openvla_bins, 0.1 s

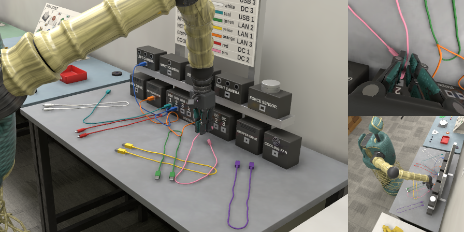R 107 42 1673, 5 89 44, -63 -31 71, 11. Camera 751, 1 -92 -39

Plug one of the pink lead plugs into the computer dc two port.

130 127 130 128 128 128 1
